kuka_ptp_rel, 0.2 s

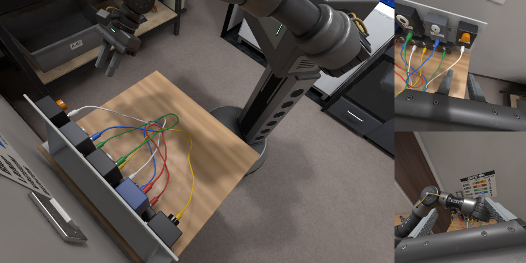R joints 115 40 -52 141 -61 -20 -23, 410 -43 545, 57 82 -7, 81 -58 -8, 110. L joints 118 -5 -125 78 -76 -1 23, 673 116 223, 53 36 -77, 57 -82 1, 34. Torso joints 698. Base. Camera 592 605 699, -23 -45 -86, -96 23 14

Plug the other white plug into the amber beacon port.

R: PTP_REL {A1 0.06, A2 -0.05, A3 0.00, A4 -0.11, A5 -0.02, A6 0.06, A7 -0.02}
L: PTP_REL {A1 0.24, A2 -0.14, A3 -0.22, A4 0.13, A5 0.18, A6 0.29, A7 0.18}
